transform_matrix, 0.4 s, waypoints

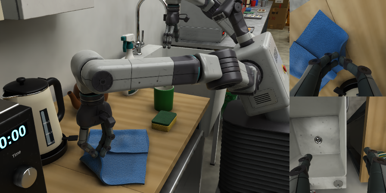R 544 42 191, 0 0 -100, 0 100 0, 126, tips 0 -75 146, 12 74 147, -12 74 147. L 474 828 64, -1 -2 -100, 46 89 -2, 0, tips 0 11 146, 12 -6 147, -12 -6 147. Camera 95 1353 501, 38 -83 -40, -91 -41 0
right matrix: -1.000 0.001 -0.002 0.544 0.001 1.000 -0.002 0.042 0.002 -0.002 -1.000 0.191; gripper: 0.126; thumb: 0.000 -0.075 0.146; index: 0.012 0.074 0.147; middle: -0.012 0.074 0.147
left matrix: -0.890 0.455 -0.010 0.474 0.455 0.890 -0.021 0.828 0.000 -0.023 -1.000 0.064; gripper: 0.000; thumb: 0.000 0.011 0.146; index: 0.012 -0.006 0.147; middle: -0.012 -0.006 0.147

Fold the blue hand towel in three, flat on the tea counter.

right matrix: -1.000 0.001 -0.001 0.544 0.001 1.000 -0.001 0.042 0.001 -0.001 -1.000 0.191
left matrix: -0.897 0.440 0.044 0.497 0.442 0.894 0.078 0.869 -0.005 0.090 -0.996 0.053; thumb: 0.000 -0.002 0.141; index: 0.012 0.005 0.142; middle: -0.012 0.004 0.143
